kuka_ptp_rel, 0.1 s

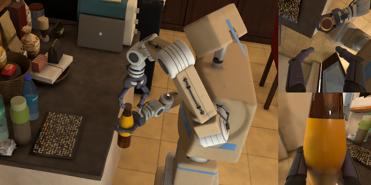R joints -1 14 -43 107 -7 -5 99, 372 46 153, 63 78 0, 78 -63 0, 0, tips 0 -7 142, 0 5 143. L joints 151 1 -122 106 -42 49 -130, 317 70 331, 1 0 -100, -86 -50 0, 60, tips 0 39 146, 0 -38 147. Torso joints 480. Camera 225 1213 1292, 5 -78 -62, -99 -13 9

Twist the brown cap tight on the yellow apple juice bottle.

R: PTP_REL {A1 -1.66, A2 0.83, A3 2.06, A4 1.27, A5 2.08, A6 -0.05, A7 -0.13}
L: GRIP(60.4)
